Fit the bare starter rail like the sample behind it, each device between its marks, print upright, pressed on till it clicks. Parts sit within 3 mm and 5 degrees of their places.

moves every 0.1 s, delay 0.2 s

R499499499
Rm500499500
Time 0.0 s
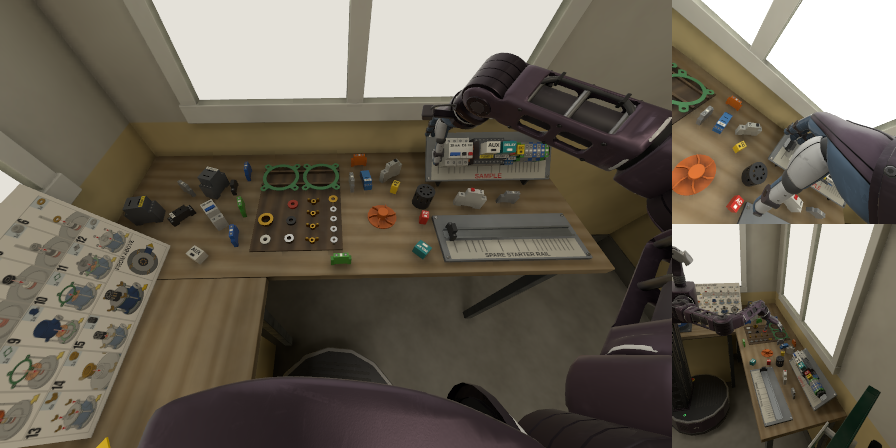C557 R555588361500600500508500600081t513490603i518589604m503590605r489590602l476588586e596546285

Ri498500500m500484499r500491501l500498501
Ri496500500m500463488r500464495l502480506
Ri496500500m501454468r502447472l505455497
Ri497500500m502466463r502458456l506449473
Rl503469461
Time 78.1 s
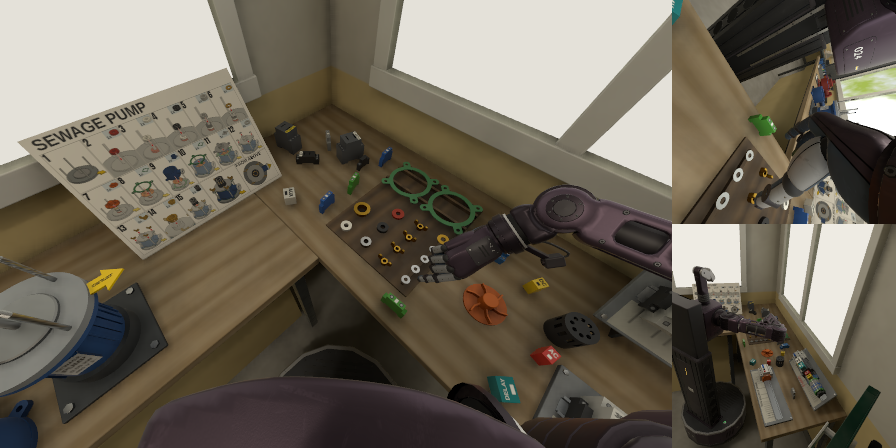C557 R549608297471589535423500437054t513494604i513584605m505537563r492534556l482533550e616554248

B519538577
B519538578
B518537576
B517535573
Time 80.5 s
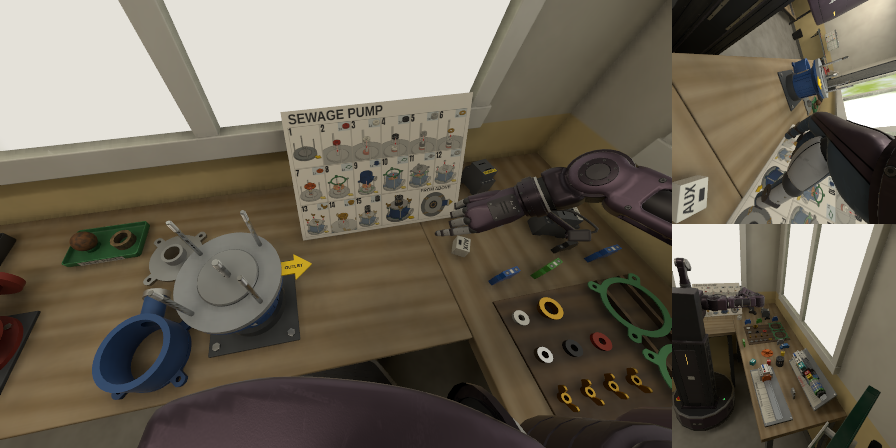C557 R563601317487590541405500469054t513494604i513584605m505537563r492534556l482533550e616552249

R516489527499521499500
R517489527499521499500
R517489527499521500500
R516489527499521500500
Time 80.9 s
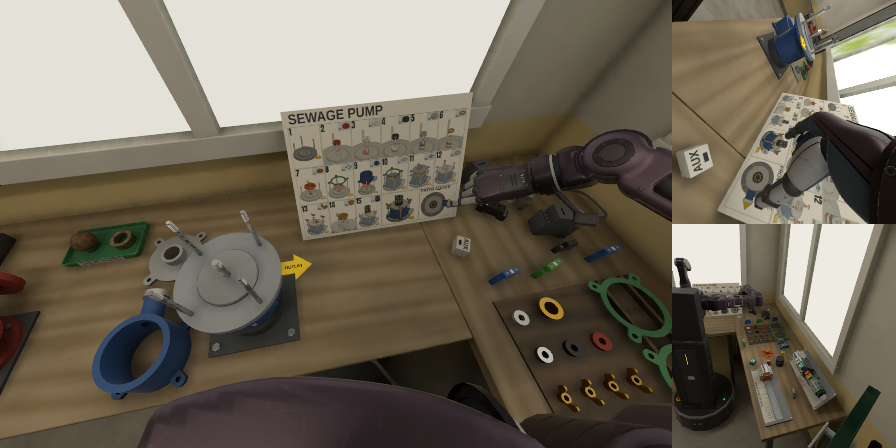C557 R570597328499591541400500497054t513494604i513584605m505537563r492534556l482533550e615551251

R516490526499521500500e496492509
R516490526499521500500e496490511
R516489527500521500500
R516490527499520500500
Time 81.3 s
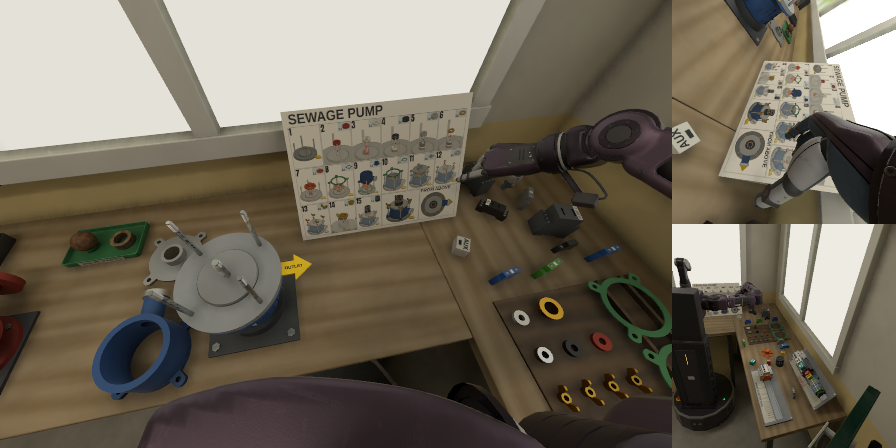C557 R578593339510592538403500526054t513494604i513584605m505537563r492534556l482533550e614550255

R517490527499520500500
R517489527499521500500
R517488528500521500500
R518488528500521500500
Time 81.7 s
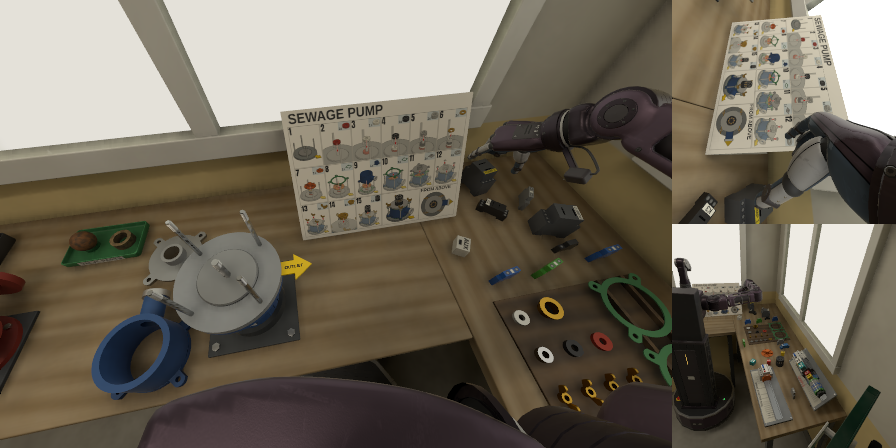C557 R585589350520593532415500552054t513494604i513584605m505537563r492534556l482533550e612546261

R519491530499521501500
R520494531499521501500
R520504532500520500500
R519517530500520500500e482502527
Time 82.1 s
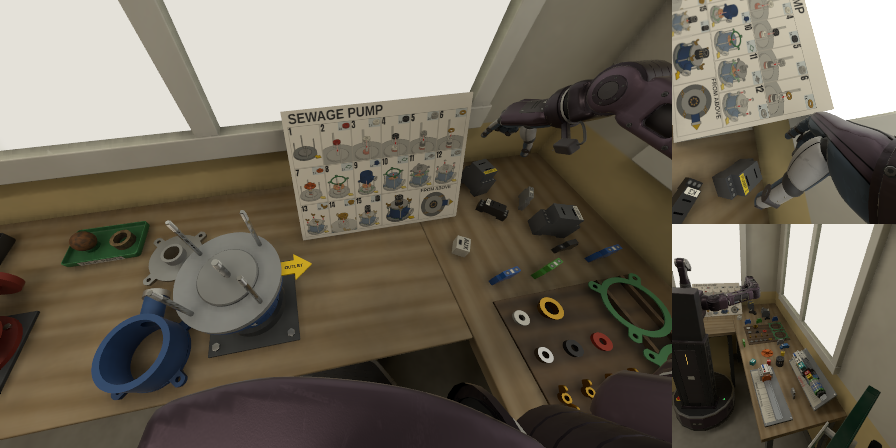C557 R593585361527593524434500575054t513494604i513584605m505537563r492534556l482533550e608544269

R515534524500519500500e483507525
R509545516500517500500
R504550507500511500500
R501546501
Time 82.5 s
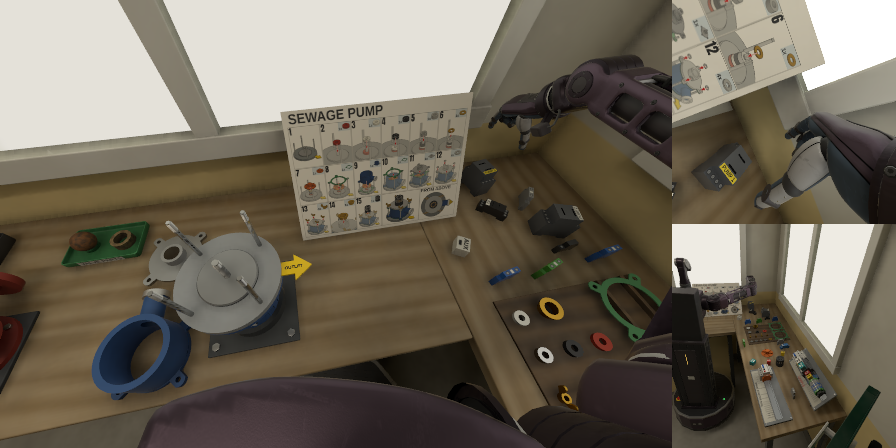C557 R601591373531594515457500590054t513494604i513584605m505537563r492534556l482533550e601544280

R500535499
R499523499
R498512499
R498505499
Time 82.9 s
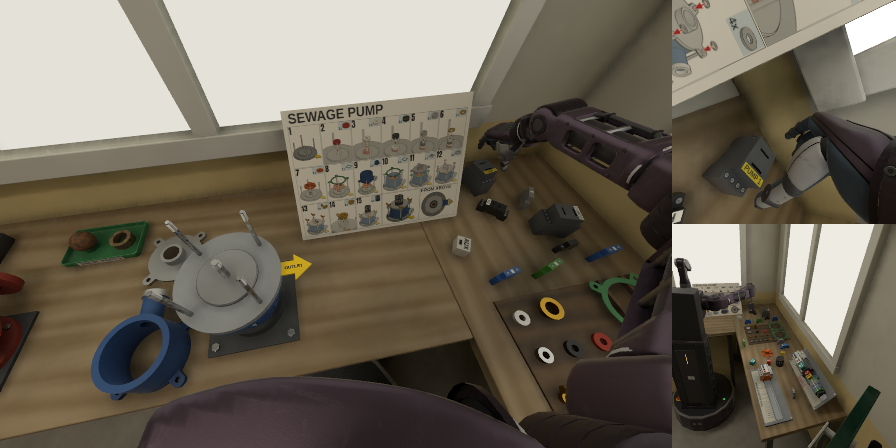C557 R603609375532594511466500594054t513494604i513584605m505537563r492534556l482533550e598551284

hold
hold
hold
hold
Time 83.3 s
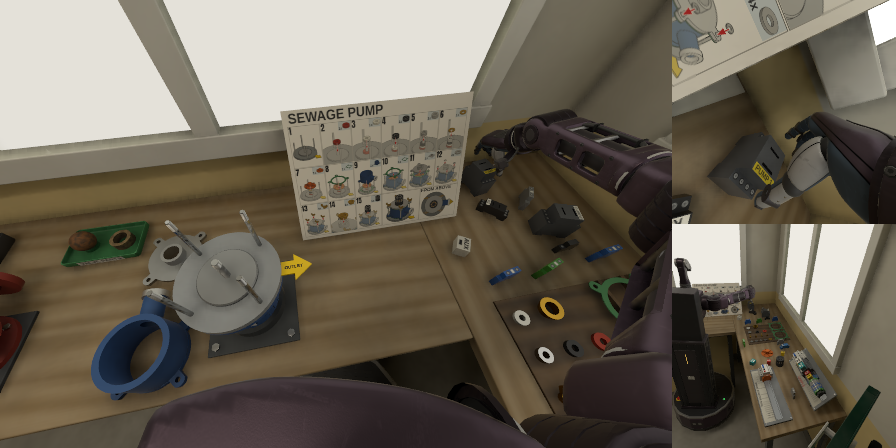C557 R603612375532594512465500594054t513494604i513584605m505537563r492534556l482533550e598553284

hold
R499498498
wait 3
R499506499
R499512498
R499515498
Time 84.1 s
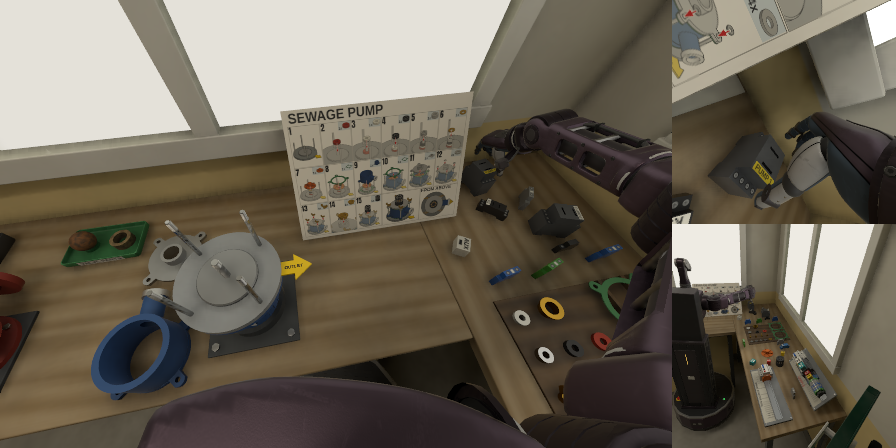C557 R603612374532594512465500594054t513494604i513584605m505537563r492534556l482533550e598553284

R499513498
R499510499
R499506499
R499503499
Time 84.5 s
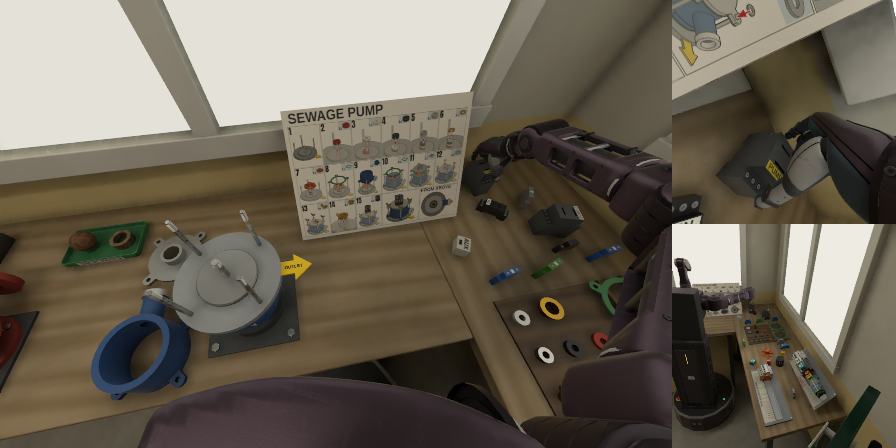C557 R602617374532594512465500594054t513494604i513584605m505537563r492534556l482533550e597556284

hold
hold
hold
Rt500513500i500488500
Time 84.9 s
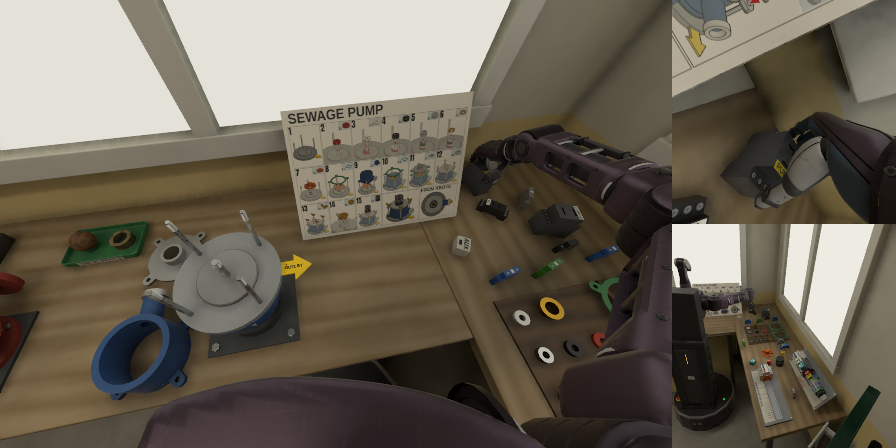C557 R603619374532594512465500594054t513494604i513584605m505537563r492534556l482533550e597557284

hold
Rt500512500i500490500
Rt500512500i500490500
Rt500502500i500499500
Rt500506500i500495500m500500499r500500499
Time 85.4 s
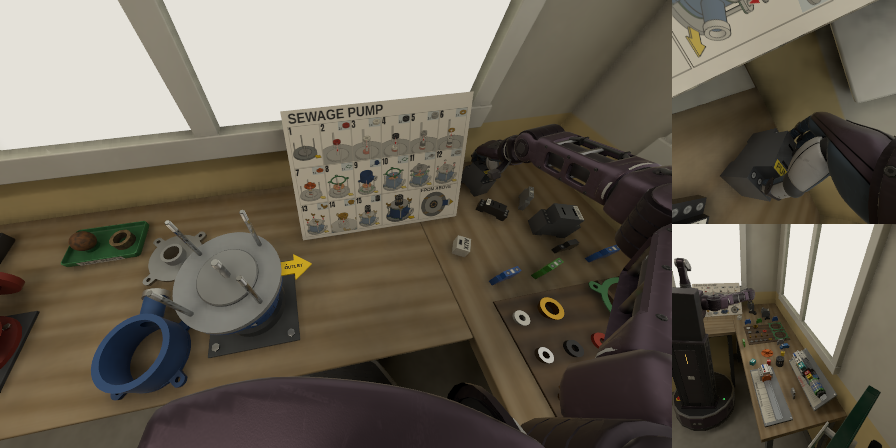C557 R603619374532594512465500594034t513508605i513571606m505537563r492534556l482533550e597557284

Rt500511499i501489499m500500497r500500497l500500498
Rt500515498i501485498
R499494499m500500497l501500498
R499485499t500516498i501484498m500500497r500500498l501500498
R497473496r500500498
R495465490m500500497r500500498l500500498e511478489
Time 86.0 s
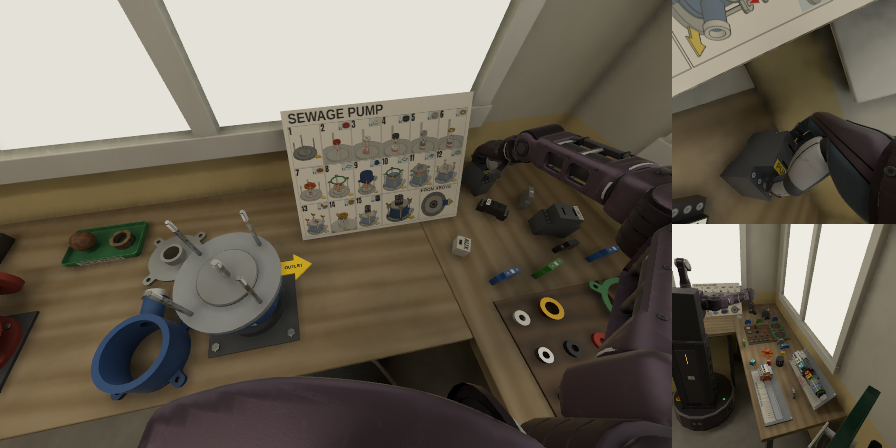C557 R603619374532594511465500594030t513510605i513569605m505537559r492534553l482533548e597557284

R492461484r500500498l500500498
R490463480
R489471478m500500498r500500498l500501498
R490479480
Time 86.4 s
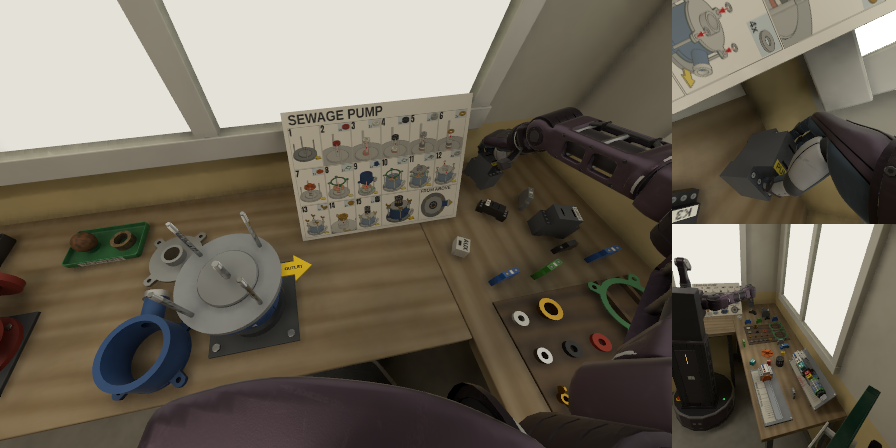C557 R601608371532594512465500594031t513510605i513569605m505537556r492534551l482533545e601550280

R492490485
R495503490t501516498m500501498r500501499l500501499
R497508495
hold
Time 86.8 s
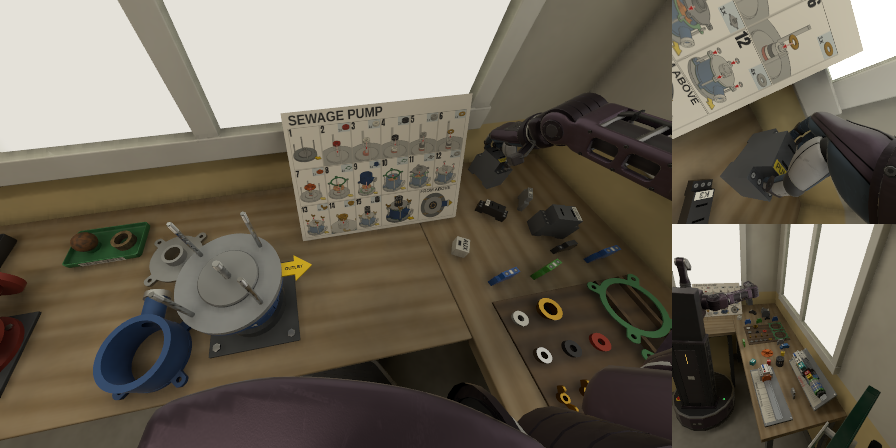C557 R598600364532594512465500594031t513510605i513569605m505537554r492534549l482534544e606546273

R498500499
Rt500516498r499501499
hold
hold
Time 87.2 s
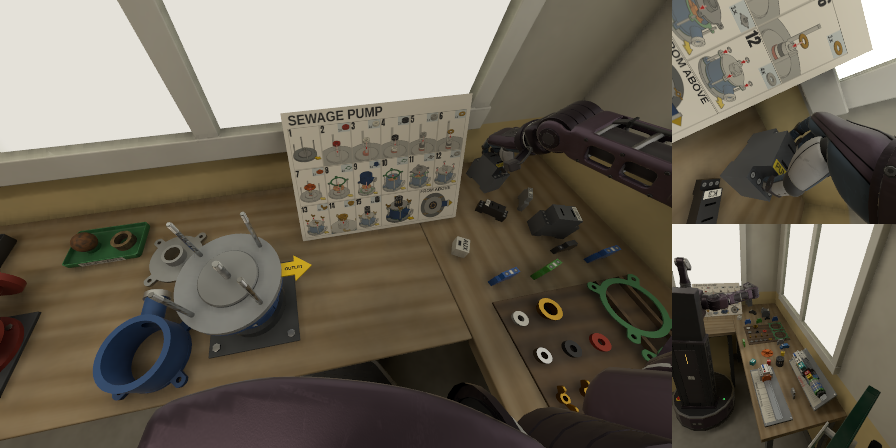C557 R597603363532594512465500594031t513510605i513569605m505538552r492535548l482535543e606547272

R499494499e500495499
R499488499e500488500
R499480499e500480499
R499474498e501476499
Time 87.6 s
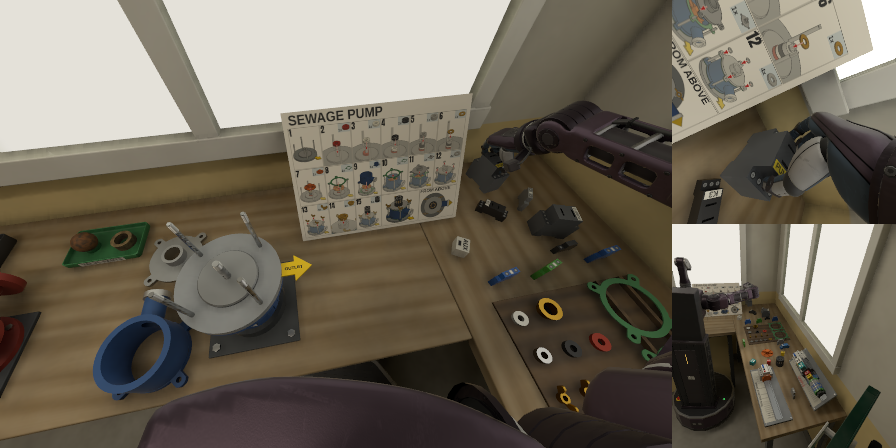C557 R597603363532594512465500594031t513510605i513569605m505538552r491535547l482535543e606547272

R499469498e501474498
R499469499e501474499
R498472499e500475500
R498474499e500476500
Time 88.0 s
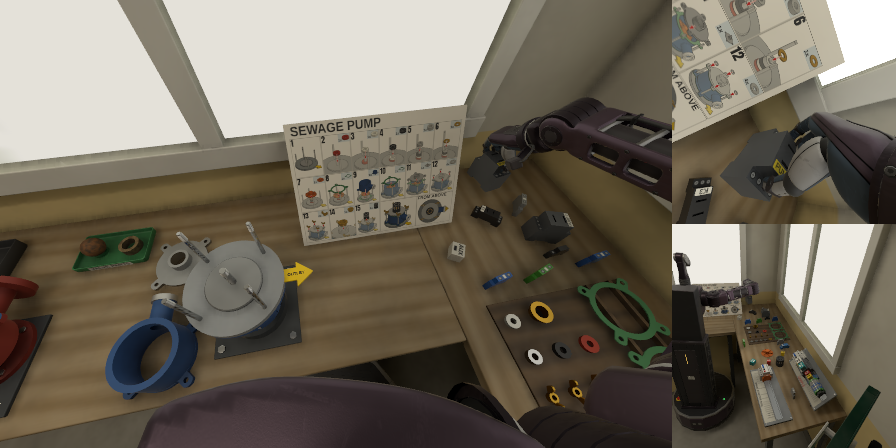C557 R597601362532594512465500594031t513510605i513569605m505538552r491535547l482535543e606546272

R498476499e500478500
R499477499e500480500
R499479499e501481499
R499478499e501479499
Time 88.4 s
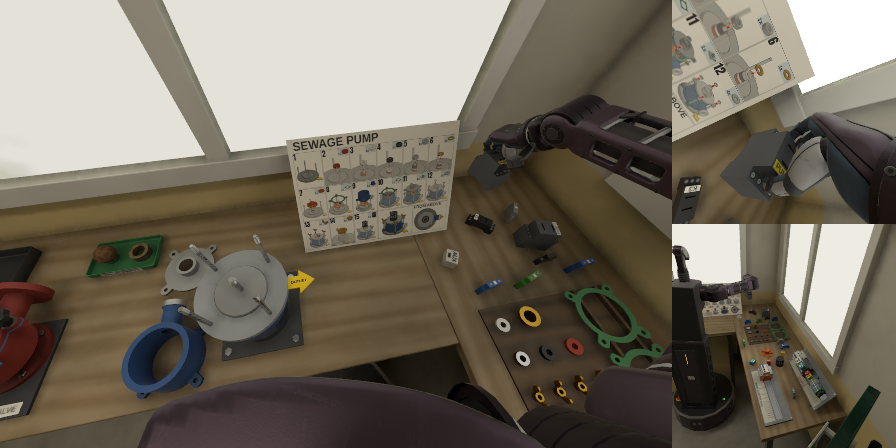C557 R597600363532594512465500594031t513510605i513569605m505538552r491535547l482535543e606545272

R498476499e500477500
R498476499e500478500
R498482499e500481500
Re500488500
